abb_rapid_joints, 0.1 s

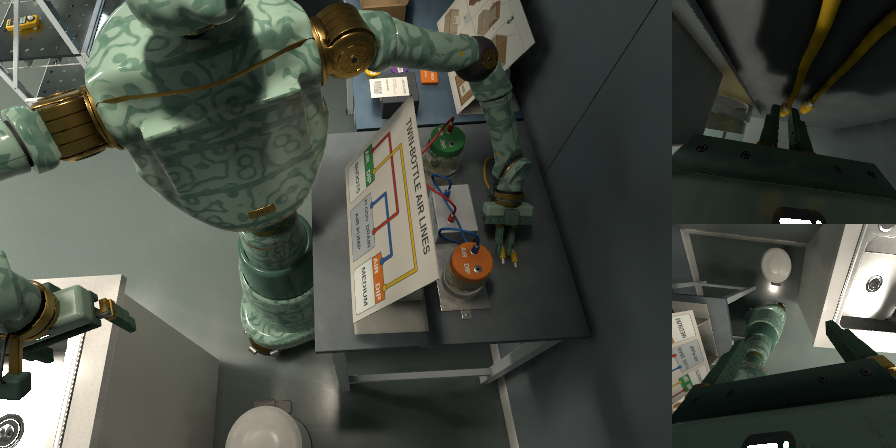R joints 130 61 -110 115 -107 117 -168, 372 -293 1321, 0 0 -100, 0 -100 0, 110. L joints 4 70 -53 65 -1 31 -135, 351 538 891, 67 -29 -68, 41 91 1, 14. Torso joints 511. Base. Camera 657 16 1959, -45 13 -89, 36 93 -5
T_ROB_R: MoveAbsJ [129.5,61.0,-110.0,114.9,-107.3,117.0,-167.5], vmax, fine, tool0;
T_ROB_R: g_MoveTo 110.0;
T_ROB_L: MoveAbsJ [4.1,70.2,-53.5,65.1,-1.2,31.2,-134.6], vmax, fine, tool0;
T_ROB_L: g_MoveTo 13.5;
Set_torso [511.0];
Set_base [0.0,0.0,0.0];

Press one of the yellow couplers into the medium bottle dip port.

T_ROB_R: MoveAbsJ [129.6,61.1,-110.0,114.9,-107.3,117.0,-167.6], vmax, fine, tool0;
T_ROB_L: MoveAbsJ [11.4,78.4,-60.8,72.5,-11.5,32.6,-123.5], vmax, fine, tool0;
T_ROB_L: g_MoveTo 0.0;
